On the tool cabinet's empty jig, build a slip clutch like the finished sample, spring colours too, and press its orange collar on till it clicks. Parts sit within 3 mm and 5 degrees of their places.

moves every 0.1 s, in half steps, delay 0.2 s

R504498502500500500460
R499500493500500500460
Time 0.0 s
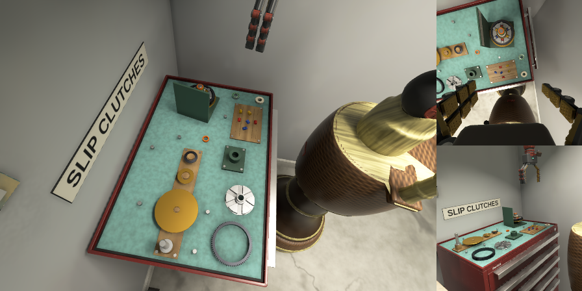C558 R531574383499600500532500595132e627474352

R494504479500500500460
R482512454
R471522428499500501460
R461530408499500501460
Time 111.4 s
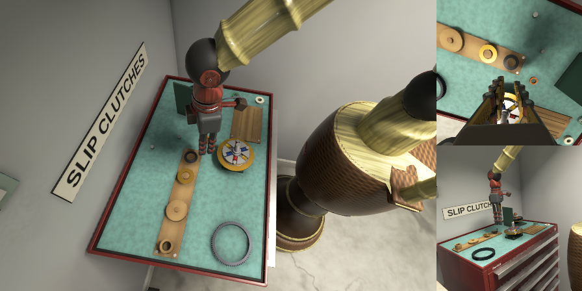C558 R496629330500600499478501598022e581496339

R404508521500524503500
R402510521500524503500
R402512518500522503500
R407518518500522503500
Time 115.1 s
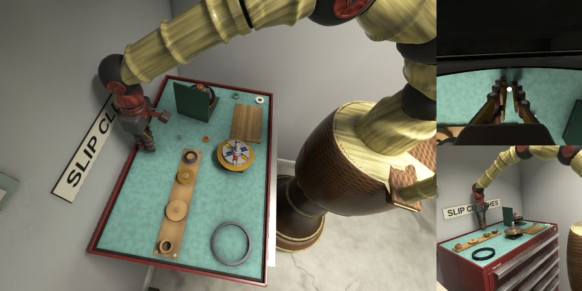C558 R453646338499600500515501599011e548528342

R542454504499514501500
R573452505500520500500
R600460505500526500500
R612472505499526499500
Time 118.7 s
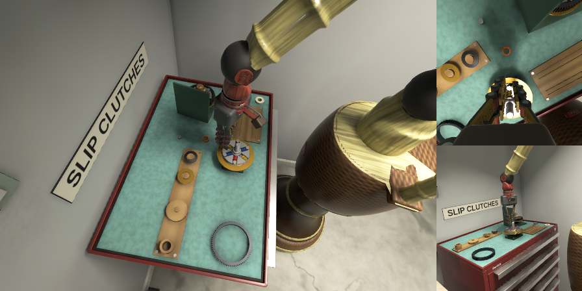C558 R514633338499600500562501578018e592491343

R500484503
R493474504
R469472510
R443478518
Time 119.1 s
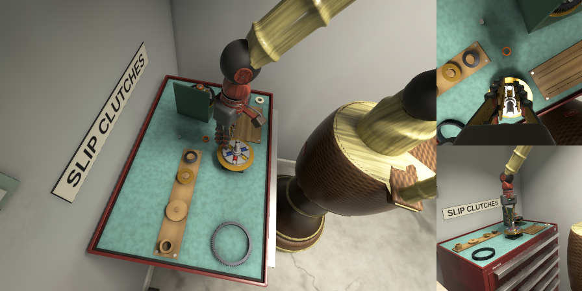C558 R514632338499600500562501578019e592491343

R420494523
R407510526
R404518526
R406518528
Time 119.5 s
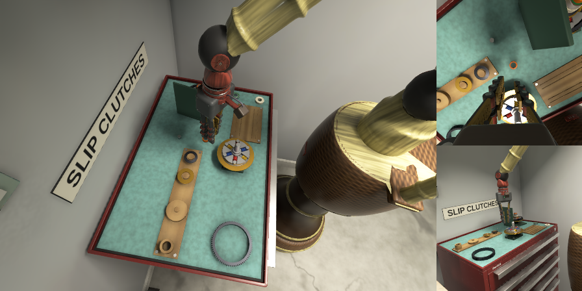C558 R501629341499600500562501578022e586493344

R416524524
R427530521
R454530515
R480524508
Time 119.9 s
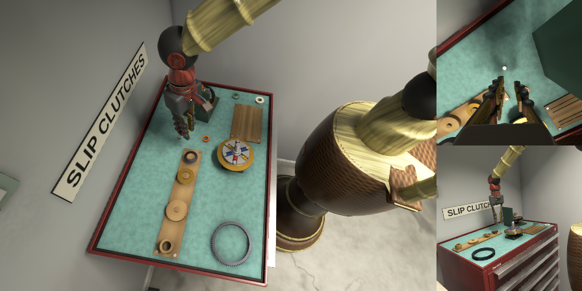C558 R481635347500600499562500578022e571504346

R499512501
hold
hold
hold
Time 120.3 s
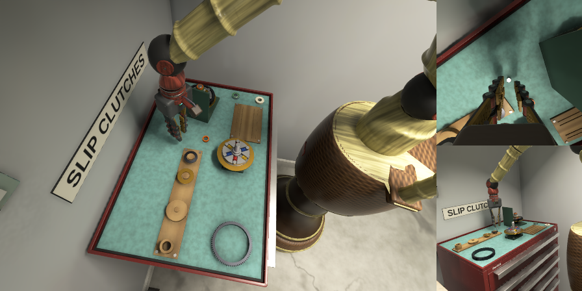C558 R477640348499600500562501578022e565509347

hold
hold
R501496501
R501496501
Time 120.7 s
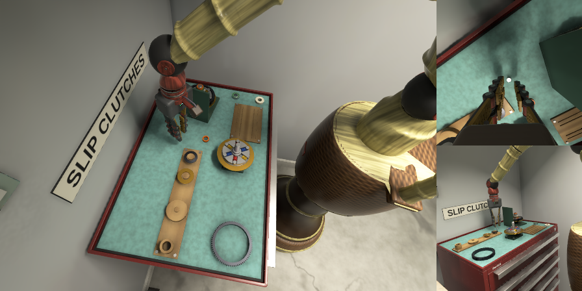C558 R477640348499600500562501578022e565509347

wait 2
R503502500
R503508500
R503518500
R503522500
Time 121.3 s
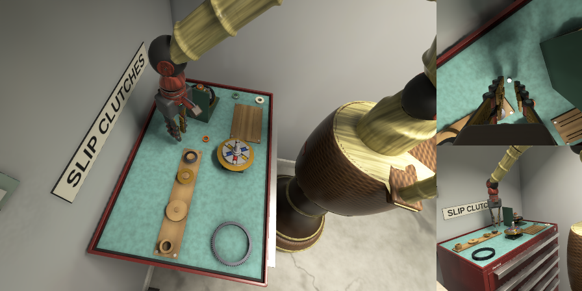C558 R476640348499600500562501578022e565510347

R504520502
R504514502
hold
hold
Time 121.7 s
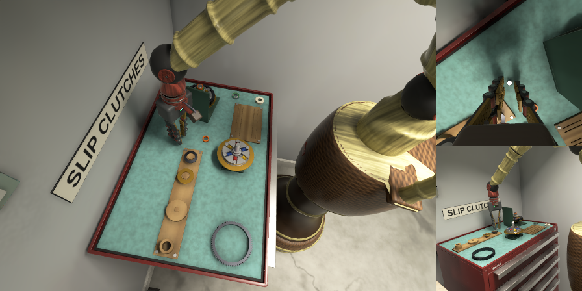C558 R476645348499600500562501578022e563512347

hold
R501496501500500500486
hold
hold
R504496502
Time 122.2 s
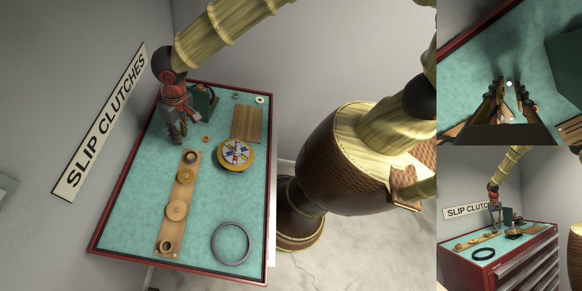C558 R477646348499600500562501578022e562512347

hold
hold
hold
hold
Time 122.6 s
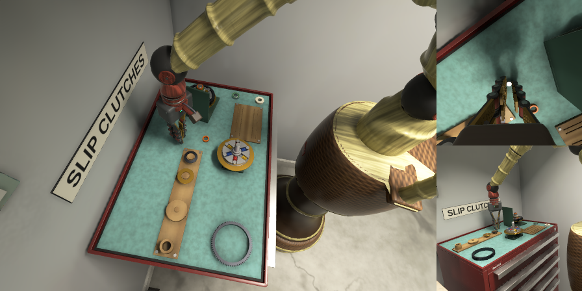C558 R477646348499600500562501578011e563512347

R503490500500500500496
R506476500
R519456494
R543436485
R567430473
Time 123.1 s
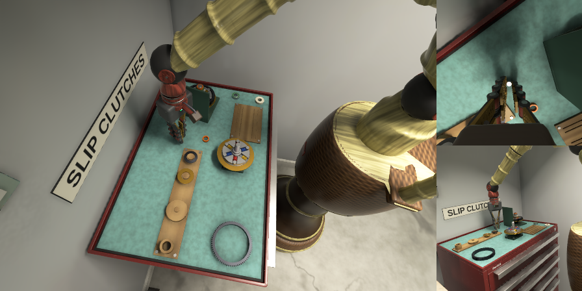C558 R477644348499600500562501578011e563512347

R585434465
R593442462
R592444461
R593446462
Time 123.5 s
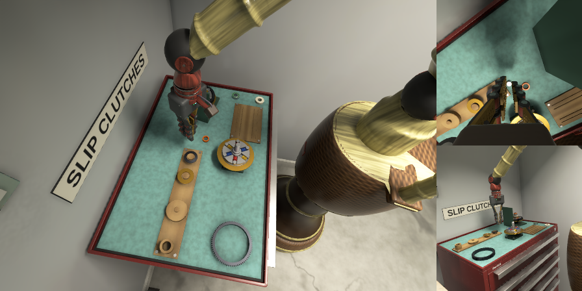C558 R488632343498600500562501578011e576500345

R595448461
R599452460
R601460458
R601480458
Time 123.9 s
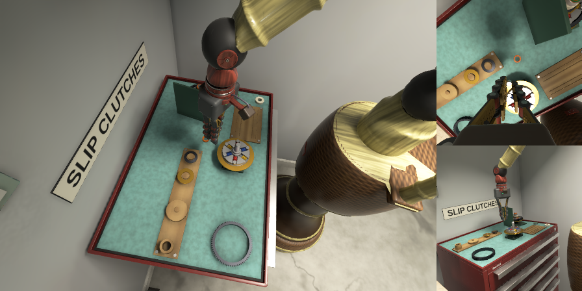C558 R507621334498600500562501578011e593489342

R598508458
R583542466
R557570477
R530574488
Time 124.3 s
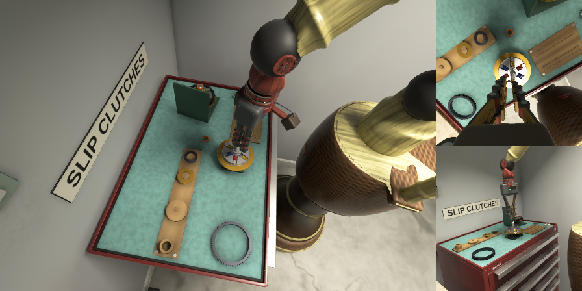C558 R527617325498600500562501578011e609483340

R513558496
R506530500
R507508502
hold
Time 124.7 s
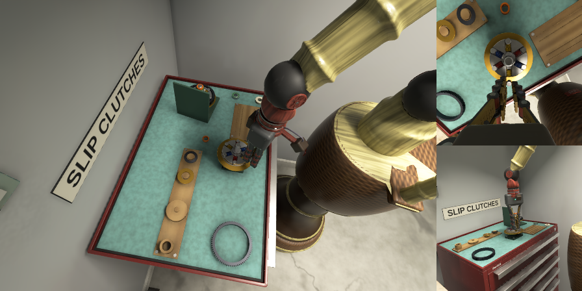C558 R534631321500600500562500578011e605486338

hold
hold
R496500504
R490502510
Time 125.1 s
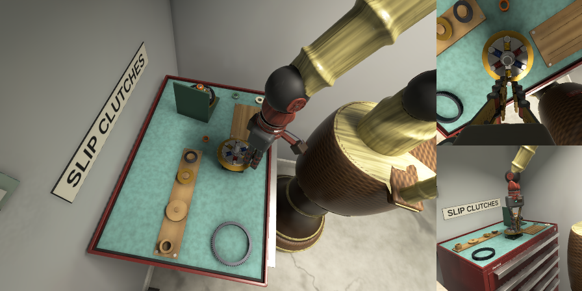C558 R535632321499600500562501578011e605486338

R488500514
R490498512
R494496508
R498496504501500501510
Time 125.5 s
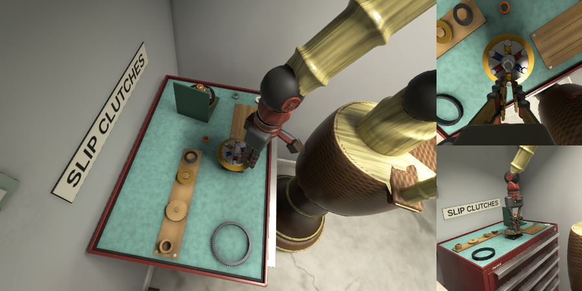C558 R533633323500600500562501578011e603487338

R501496501501500501507
hold
hold
hold
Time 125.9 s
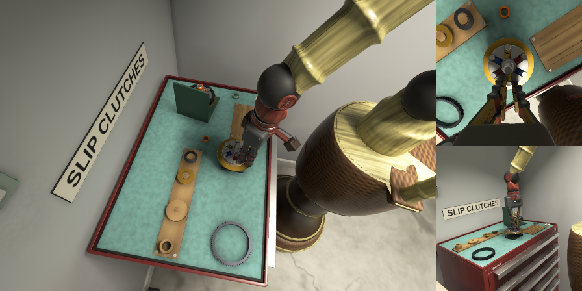C558 R531633324499600500562500578011e603487338

hold
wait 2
R501486499500502500540
R502474493500504500540
R497468470500508500540
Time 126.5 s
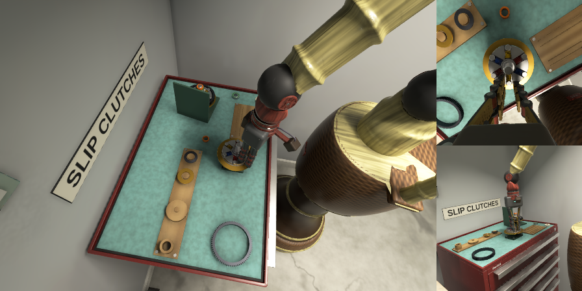C558 R531633324499600500562500578018e603487338

R494474443500510500540
R486492420500514500540
R484508406499516499540
R482518402497516500540
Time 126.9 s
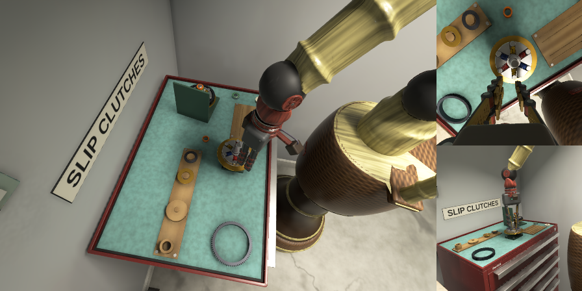C558 R530628318499600500566500575030e604486336

R484516403499516501540
R485516405499516501540
R484514403499516501540
R484516403497514500540
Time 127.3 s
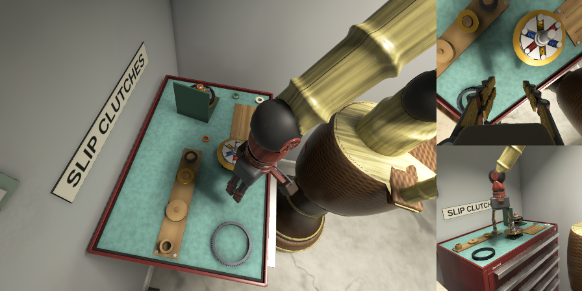C558 R526632298500600501574500567066e598490327

R484518403497514500534
R485524413497514500500
R489530426499514501500
R493530454497510503500
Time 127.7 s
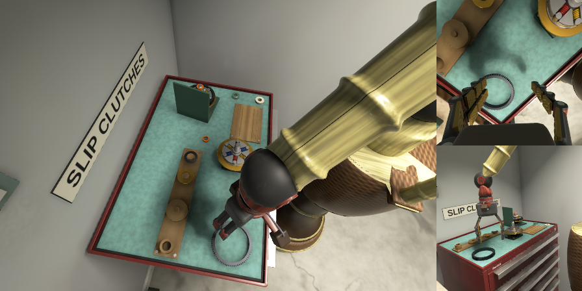C558 R522636277500600501581499559101e591496316

R499524479497506503500
R501510499
R503502503
hold
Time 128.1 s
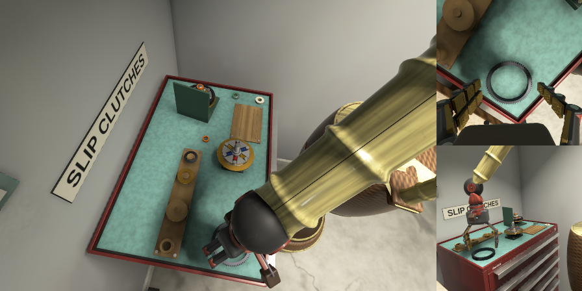C558 R520642266500600501585500553118e587502309

hold
R503502500
R503508500
R503516503
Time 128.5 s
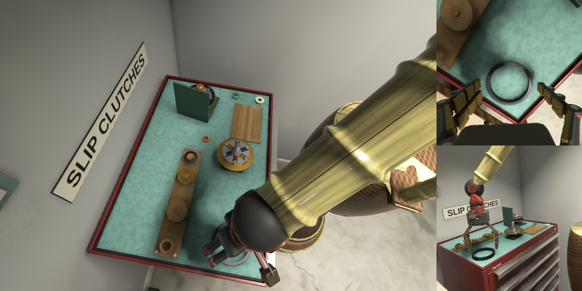C558 R520643266499600500585501552118e586502309

R503520503
R503518503
R503510500
R503502500
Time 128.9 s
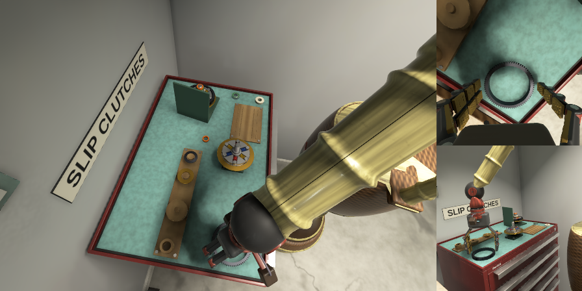C558 R520646266499600500585500553118e585504308

hold
R503496503500500500479
hold
hold
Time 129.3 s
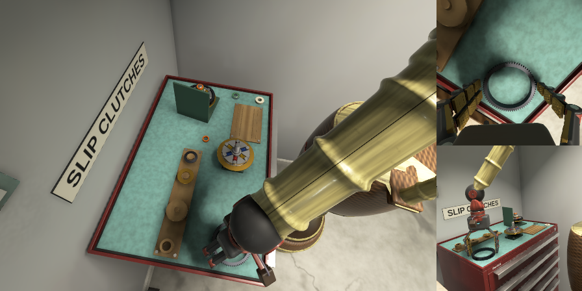C558 R520648266499600500585501552118e584505308

hold
hold
hold
hold
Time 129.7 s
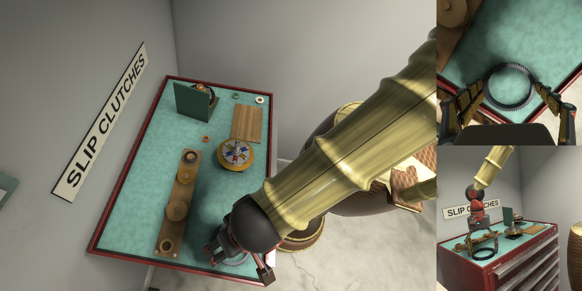C558 R520648266499600500585501552106e584505308

hold
R503494500
R503482503
R503466509
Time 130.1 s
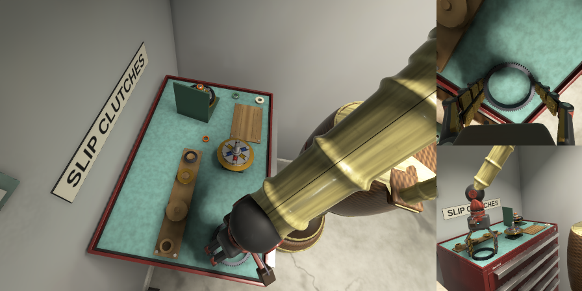C558 R520648266499600500585501552106e584505308

R503446533
R506432560
R505432585
R506442598
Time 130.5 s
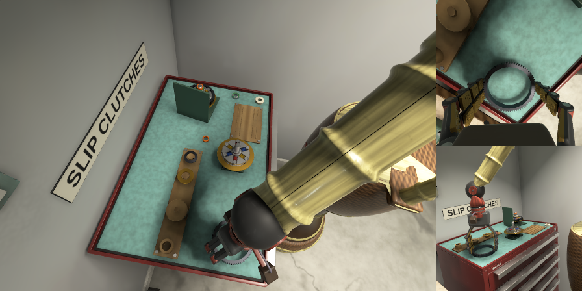C558 R520643269499600500585501553106e587502310

R506450604
R505452602
R505450602
R506450604
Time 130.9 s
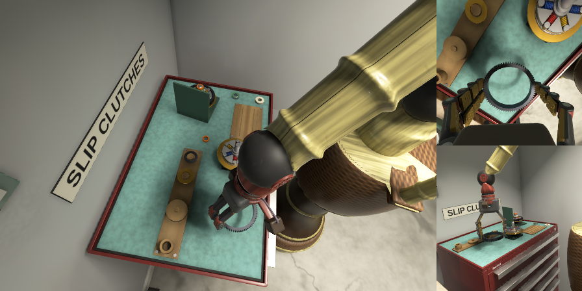C558 R521631287499600499585501553106e594493323

R508452605
R506458606
R506476606
R503498601
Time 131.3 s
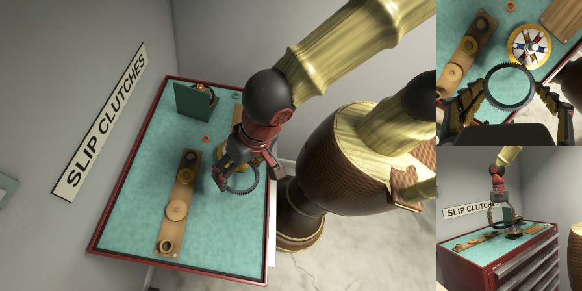C558 R522622308499600499585501553106e601487333

R504534578
R502560550
R503562521
R503542506
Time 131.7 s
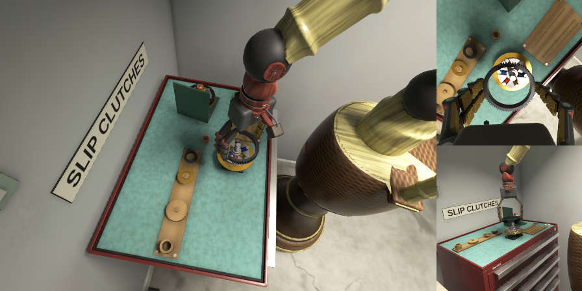C558 R523622328499600499585501552106e603485340

R504518502
R506504503
hold
hold
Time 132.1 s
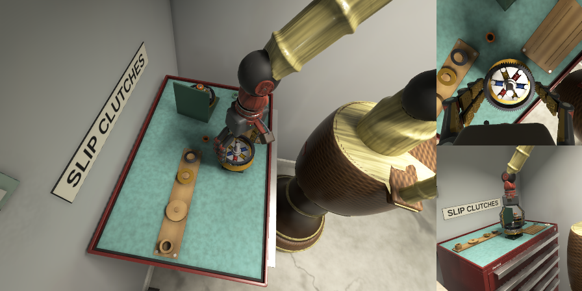C558 R523632331499600500585500552106e598489340

hold
R500498500
R503500500
R503504500
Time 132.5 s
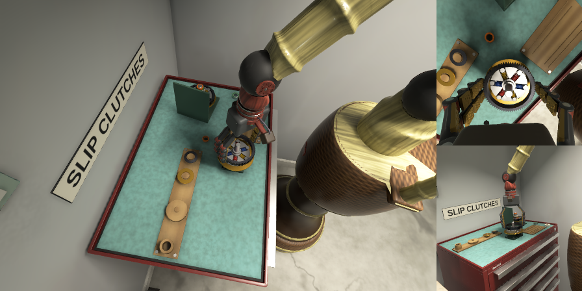C558 R523633331499600500585501552106e598489340

R503506503
R501506501
R501504501
R503504500
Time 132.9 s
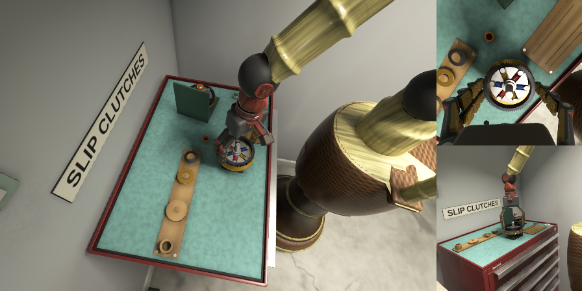C558 R523634331499600500585501552106e597489340

R504506502
R504506502
R504506502
hold
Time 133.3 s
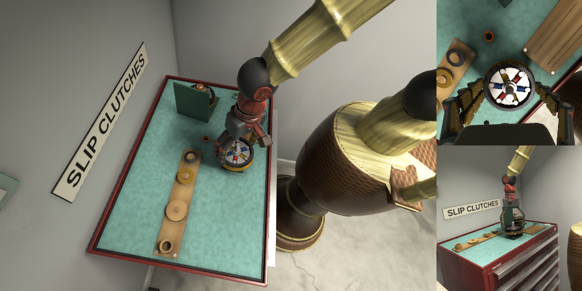C558 R523636331499600500585501552106e596490340

R501500501
hold
hold
hold
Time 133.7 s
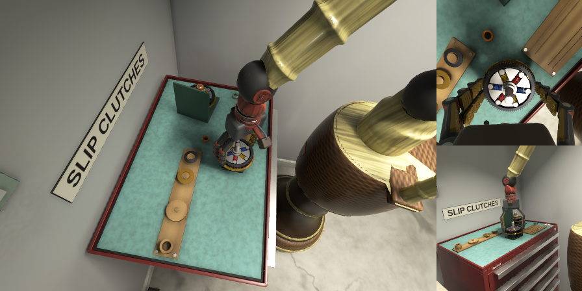C558 R523638331499600500585501552106e595491340

R504496502500500500511
hold
hold
hold
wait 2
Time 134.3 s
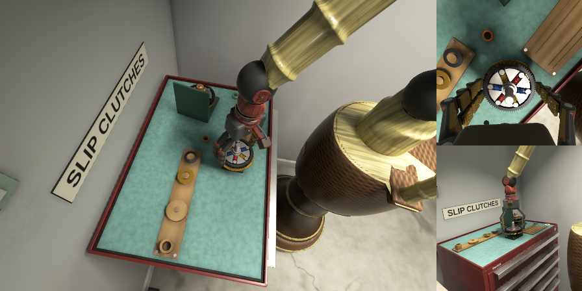C558 R523638331499600500585501552112e595491340

hold
hold
R500482503
R491464503
R462450506
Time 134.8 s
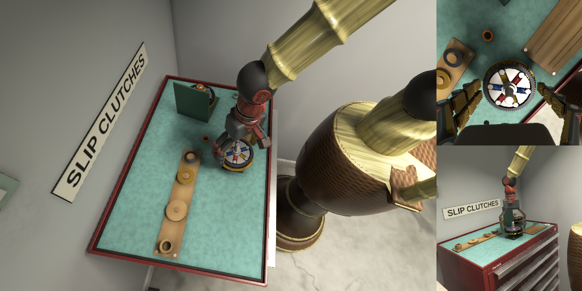C558 R523638331499600500585500552117e595491340

R432450506
R404468497
R392492481500500500460
R395510458500500500460
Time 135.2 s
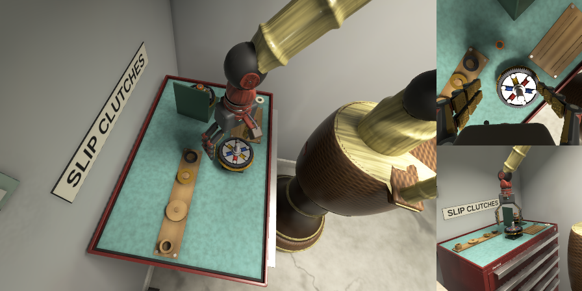C558 R513629332499600500585501552117e594490341

R406516437499500501460
R426520424500500503500
R445526420500500503460
R470528441500500503460
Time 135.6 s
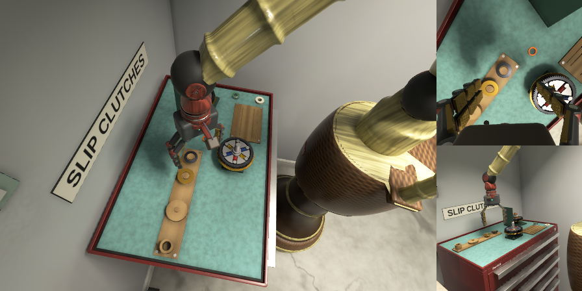C558 R491632322501600500585499552114e578499337

R487528468498500504460
R499516490497500503466
R503504500
hold
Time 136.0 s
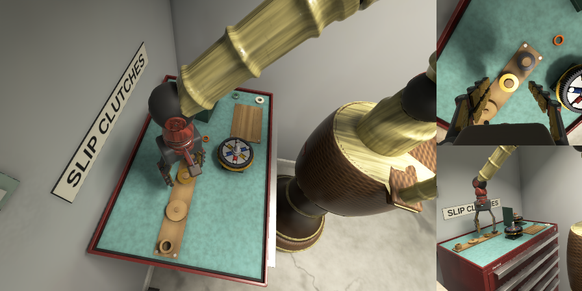C558 R485638312500600501585500552081e570506330

hold
hold
hold
hold
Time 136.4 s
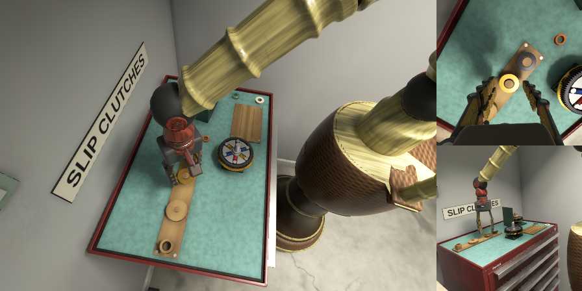C558 R485638312500600500585501552060e570507330

hold
hold
hold
R504496502
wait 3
R503502500
R503510500
R504516502
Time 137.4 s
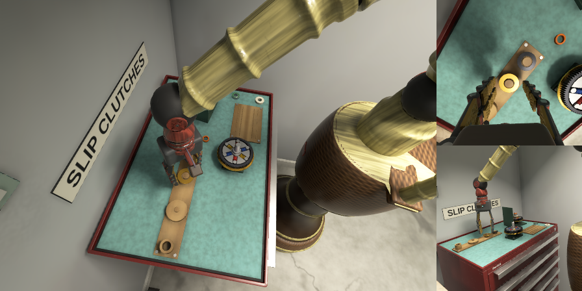C558 R485638312499600500585501552060e570507330

R503516503
R503510503
hold
hold
